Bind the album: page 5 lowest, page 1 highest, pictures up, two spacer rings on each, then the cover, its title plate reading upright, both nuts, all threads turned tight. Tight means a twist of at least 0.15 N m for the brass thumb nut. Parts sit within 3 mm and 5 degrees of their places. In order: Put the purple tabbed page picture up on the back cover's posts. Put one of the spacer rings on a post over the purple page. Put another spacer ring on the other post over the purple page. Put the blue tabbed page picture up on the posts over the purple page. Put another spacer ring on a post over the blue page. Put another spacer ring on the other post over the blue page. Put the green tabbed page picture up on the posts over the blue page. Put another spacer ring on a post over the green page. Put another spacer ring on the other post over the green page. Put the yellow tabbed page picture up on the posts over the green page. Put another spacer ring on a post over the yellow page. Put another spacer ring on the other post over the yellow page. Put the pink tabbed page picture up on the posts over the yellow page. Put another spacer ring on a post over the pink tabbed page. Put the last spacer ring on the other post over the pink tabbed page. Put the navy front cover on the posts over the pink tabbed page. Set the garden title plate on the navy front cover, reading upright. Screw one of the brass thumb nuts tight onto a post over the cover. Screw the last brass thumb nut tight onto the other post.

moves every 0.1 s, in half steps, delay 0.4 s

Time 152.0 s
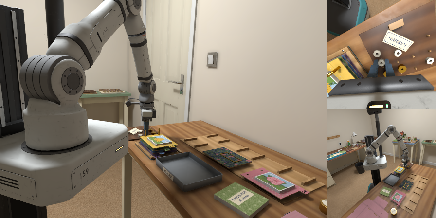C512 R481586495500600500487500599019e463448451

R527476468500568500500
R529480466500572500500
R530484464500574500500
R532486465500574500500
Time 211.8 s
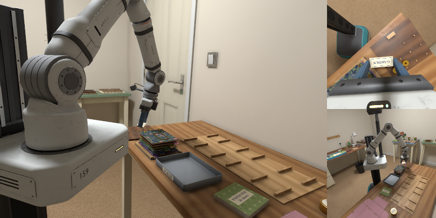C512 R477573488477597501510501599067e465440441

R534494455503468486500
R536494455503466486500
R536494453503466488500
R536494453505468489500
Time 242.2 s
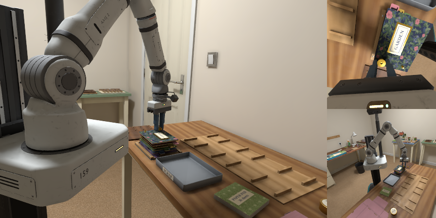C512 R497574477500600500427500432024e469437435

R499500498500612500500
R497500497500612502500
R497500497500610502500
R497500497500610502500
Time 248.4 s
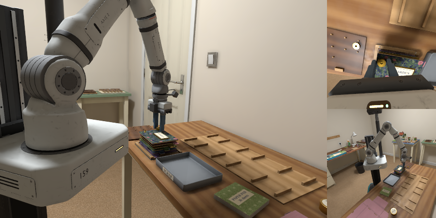C512 R497574477500600500568500427031e469437435

R500500500500526500500
R500500500500570500500
R500500500500600500500
R500500500500608500500
R500500500500610500500
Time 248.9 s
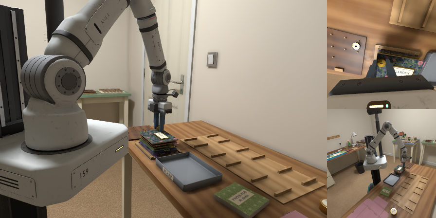C512 R497574477500600500568500427024e469437435

R500500500500612500500
R500498498500612500500
R499498498500610500500
R499500498500610500500
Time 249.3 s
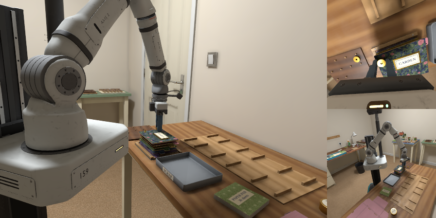C512 R497574477500600500511500401024e469437435

R499500498500612502500
R499500498500612502500
R499500498500612502500
R499500498500612500500
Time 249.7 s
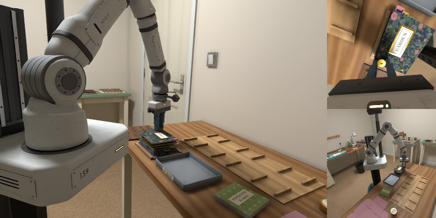C512 R497574477500600500434500425024e469437435

R499500498500610500500
R499500498500610502500
R499500498500612502500
R497500497500612502500
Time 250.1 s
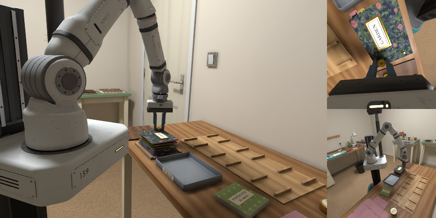C512 R497574477500600500400500498024e469437435

R497498497500610500500
R496498499500610500500
R496500499501612502500
R498500500501612502500
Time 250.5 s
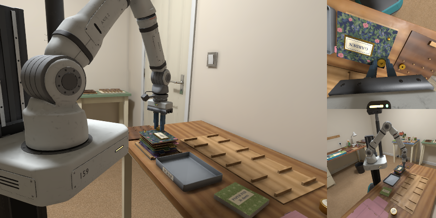C512 R497574477500600500431500572024e469438435

R498500500500612502500
R498500500500612500500
R498500500500610500500
R498498500500610500500
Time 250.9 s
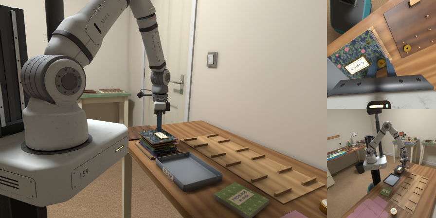C512 R497574477500600500506500600024e469437435

R498498500500612500500
R498498500502612500500
R498498500502610500500
R498500500500586502500
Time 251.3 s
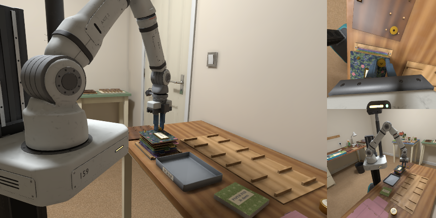C512 R497574477500600500578500563024e469437435

R500500500500542502500
hold
R498498500500502500500
hold
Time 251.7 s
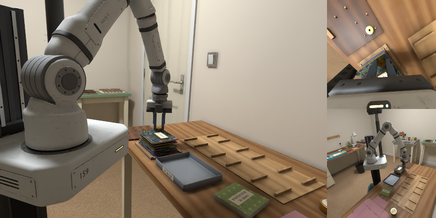C512 R497574477501600500599499485024e469437435

hold
R500498500500500500510
R500498500500500500507
hold
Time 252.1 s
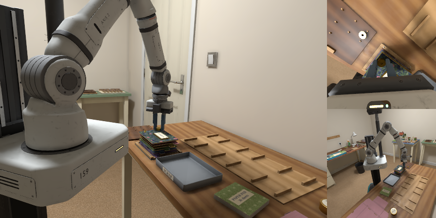C512 R497574477500600500594500466024e469438435

hold
hold
hold
R500500500500476500500
R498500500500436500500
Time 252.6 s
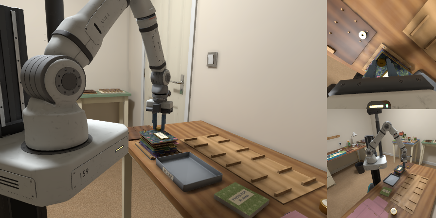C512 R497574477500600500594500466031e469437435

R498500500500408500500
R500500500500398500500
R500500500500396500500
R500500500500396500500
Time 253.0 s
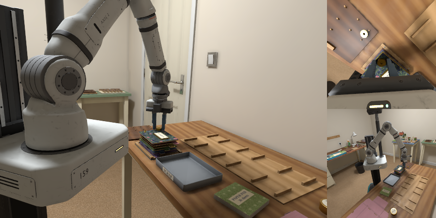C512 R497574477500600500598500479031e469437435

R500500500500396500500
R500500500500398500500
R500500498500398500500
R500498498500396498500
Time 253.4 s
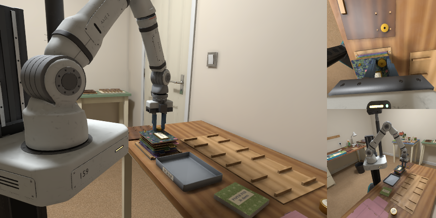C512 R496574477500600500585500552031e469437435

R500498500500396498500
R500500502498396500500
R500500500498398500500
R500500500500398500500
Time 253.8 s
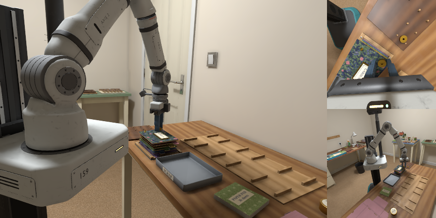C512 R496574477500600500525500597031e469437435

R500500500500396500500
R500500500500396500500
R500500500500398500500
R500498498500398500500
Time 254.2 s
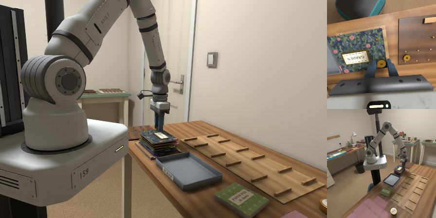C512 R496574477500600500451500587031e469437435

R500500500500396500500
R500500500500396498500
R500500500500420498500
R500498500500460500500
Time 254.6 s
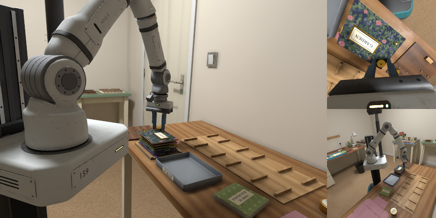C512 R496574477500600500404500528031e469437435

hold
hold
hold
hold
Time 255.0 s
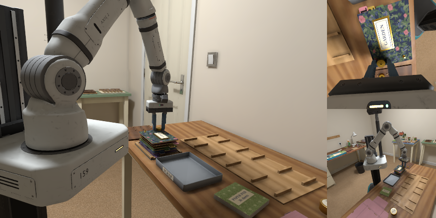C512 R496574477500600500406500465031e469437435

R500500500500500500469
hold
R500502500
hold
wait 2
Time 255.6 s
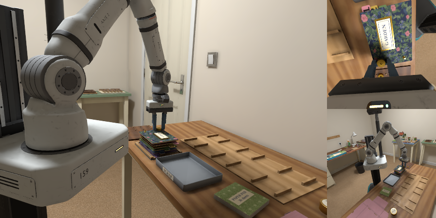C512 R497574477500600500407500463031e469437435

R499502498500508500500
R499502498500544500500
R499502498500582500500
R499502498500600502500
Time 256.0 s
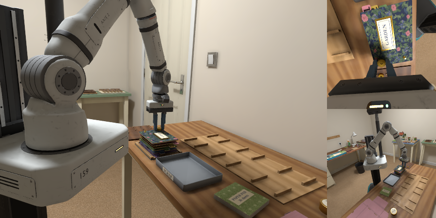C512 R497574477500600500407500463023e469437435

R498502500500604502500
R498500500500604502500
R498500500500604502500
R498500500500604502500
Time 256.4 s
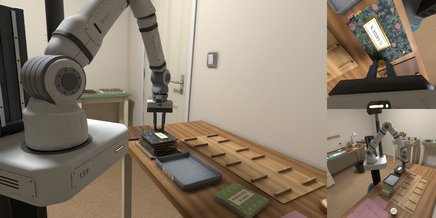C512 R497574477500600500400500503023e469437435

R498500500500604502500
R498500500501604502500
R498500500502602500500
R499500498502602500500
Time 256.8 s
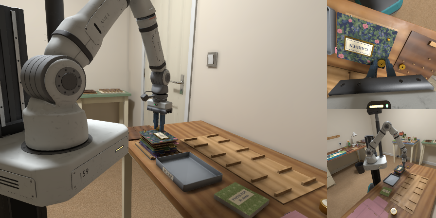C512 R497574477501600500431501572023e469437435

R499500498501604502500
R498500500501604502500
R498500500500604502500
R498500500500604500500
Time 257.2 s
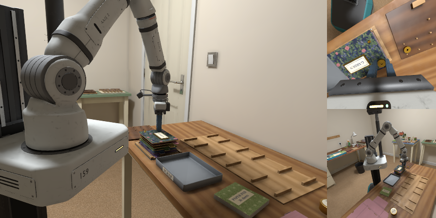C512 R497574477501600500500500600023e469437436

R498500500500600500500
R498500500500576500500
R498500500502552500500
R500500500500478500500
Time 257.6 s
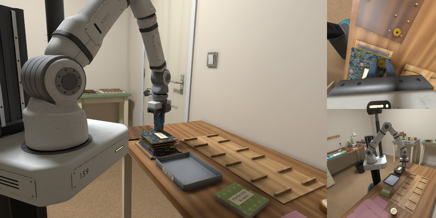C512 R497574477500600500576500565023e469438435

hold
hold
hold
hold
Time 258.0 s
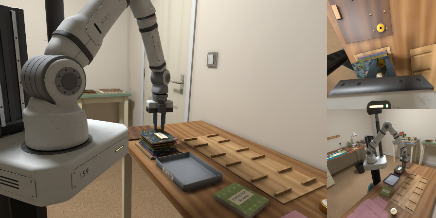C512 R497574477501600500594499534023e469437435

R500500500500498500510
R500500500500498500508
hold
hold
R500490500
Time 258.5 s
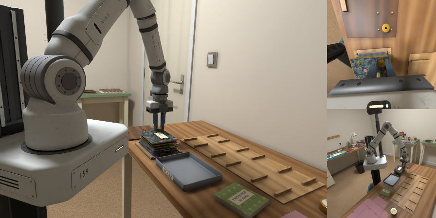C512 R497574477501600500588500548023e469438436

R500476500
R497472505500494500500
R494480515500480500500
R494492525500460500500
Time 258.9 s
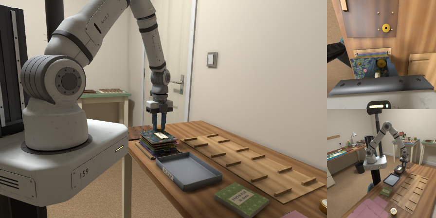C512 R497574477501600500587500549031e469438436

R492502531500440500500
R490508531500426500500
R490510531500422500500
R491510529500422500500
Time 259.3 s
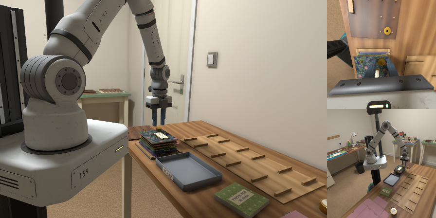C512 R496569479501600500582500558031e467435434

R491510529500422500500
R491512529500420500500
R491512529500420500500
R491512529500422500500
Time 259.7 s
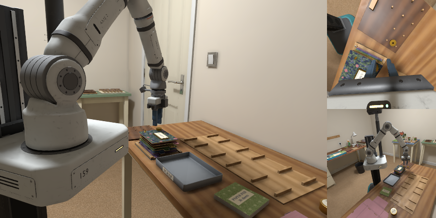C512 R494571486500600500540500592031e466438438

R491514529500422500500
R491516529500430500500
R491518529500442500500
R492522525500462500500
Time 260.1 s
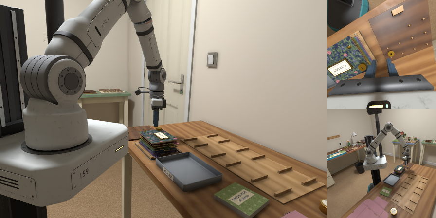C512 R492573492500600500482500598031e466441442

R495528519500484500500
R498526510
R499512504
hold
